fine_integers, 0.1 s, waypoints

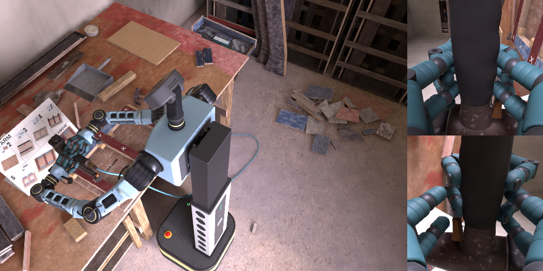R 536 221 1014, 0 98 -19, 0 19 98, 57, tips 19 -36 131, 19 37 131, -19 38 131, -19 -38 131. L 519 228 1021, 4 -100 3, -3 -3 -100, 33, tips 19 25 130, 19 -24 130, -19 -22 130, -19 24 130. Base. Camera -473 649 2382, 31 -50 -81, -85 -52 -1
53627,22129,101416,-37,24225,19977,5741,1891,-3627,13059,1857,3734,13109,-1857,3777,13056,-1857,-3785,13081,51898,22766,102096,-790,21881,-22460,3267,1863,2481,13025,1857,-2405,13022,-1857,-2192,13000,-1857,2417,13018,0,0,0

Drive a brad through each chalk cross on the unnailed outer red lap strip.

53498,22074,101088,86,24277,19940,5727,1798,-3557,13065,1857,3777,13104,-1857,3764,13052,-1857,-3787,13080,51866,22715,101547,-1317,22047,-22582,1760,1854,-808,11506,1857,2153,10136,-1857,2433,9643,-1857,-2380,9812,-46,3,2
